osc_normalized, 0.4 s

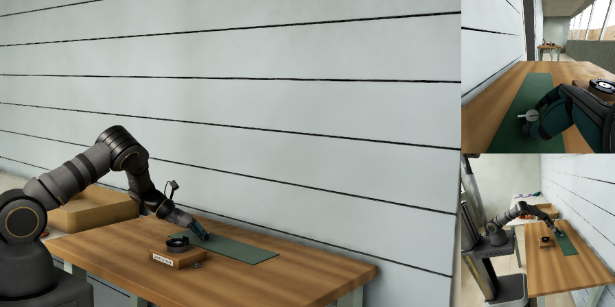R 592 -15 21, 68 -20 -71, -28 -96 0, 21, tips 13 16 105, 13 63 105, 6 36 63. Base. Camera -426 -1062 488, 73 67 -16, 68 -74 0

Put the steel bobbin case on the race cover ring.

[0.005, 0.001, -0.002, 0.000, 0.000, 0.000, 0.61, 0.002, 0.031, 0.004, 0.000, -0.019, 0.000, 0.000, 0.000, 0.000, 0.000, 0.000, 0.000]
